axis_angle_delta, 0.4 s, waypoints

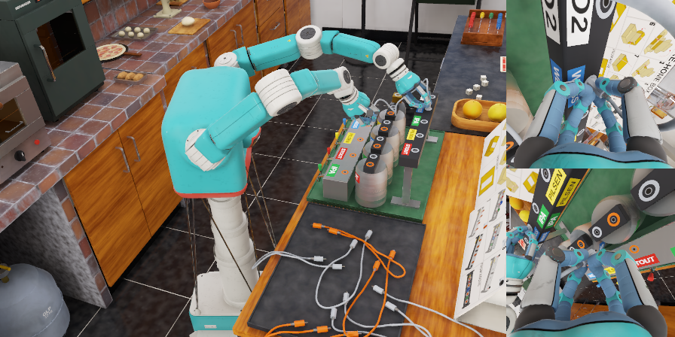R 527 -49 256, 49 27 -83, -85 35 -39, 5, tips 0 -13 121, 4 0 116, 0 6 116, -15 0 121. L 725 82 221, 59 -36 -72, 75 58 32, 5, tips 0 17 123, 6 0 117, 0 -1 117, -10 0 122. Base. Camera 364 -1470 1138, -13 80 -59, 99 8 -11

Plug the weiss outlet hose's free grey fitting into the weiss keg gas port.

right position: 0.2 0.1 -0.1; rotation: -0.15 0.97 0.19 0.1; gripper: 0.0; thumb: -0.1 2.7 -2.1; index: -2.9 0.0 -3.0; middle: 0.0 -3.0 -3.1; ring: 4.1 0.2 -4.8
left position: 0.0 0.1 0.2; rotation: 0.12 0.99 -0.12 1.0; gripper: 0.0; thumb: 0.0 -3.7 -3.1; index: -3.3 0.0 -3.7; middle: 0.0 3.0 -3.6; ring: 3.9 0.0 -4.7
